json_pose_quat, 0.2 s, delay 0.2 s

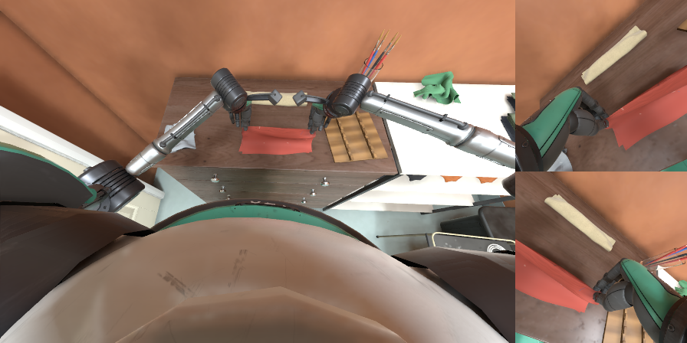R 446 -141 236, -17 0 -99, 99 4 -17, 0, tips 15 37 125, 21 50 125, 5 49 125, -13 47 121, -27 49 109. L 437 85 235, -18 -1 -98, -98 -3 18, 0, tips 15 -39 125, 21 -52 126, 4 -50 126, -13 -47 122, -28 -49 109. Base. Head 6 66. Camera 72 6 720, 38 4 -92, 10 -99 0
{"right": {"position": [0.446, -0.141, 0.236], "rotation": [0.060, -0.692, -0.717, 0.058], "gripper": 0.000, "thumb": [0.015, 0.037, 0.125], "index": [0.021, 0.050, 0.125], "middle": [0.005, 0.049, 0.125], "ring": [-0.013, 0.047, 0.121], "little": [-0.027, 0.049, 0.109]}, "left": {"position": [0.437, 0.085, 0.235], "rotation": [0.065, 0.714, -0.695, -0.063], "gripper": 0.000, "thumb": [0.015, -0.039, 0.125], "index": [0.021, -0.052, 0.126], "middle": [0.004, -0.050, 0.126], "ring": [-0.013, -0.047, 0.122], "little": [-0.028, -0.049, 0.109]}, "base": [0.000, 0.000, 0.000], "head": [0.100, 1.149]}

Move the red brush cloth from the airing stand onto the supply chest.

{"right": {"position": [0.466, -0.140, 0.218], "rotation": [0.081, -0.690, -0.715, 0.079], "thumb": [0.016, 0.048, 0.121], "index": [0.020, 0.042, 0.122], "middle": [0.004, 0.047, 0.124], "little": [-0.027, 0.050, 0.109]}, "left": {"position": [0.457, 0.086, 0.217], "rotation": [0.086, 0.714, -0.689, -0.086], "thumb": [0.016, -0.053, 0.121], "index": [0.020, -0.045, 0.124], "middle": [0.004, -0.046, 0.124], "ring": [-0.013, -0.048, 0.122]}}
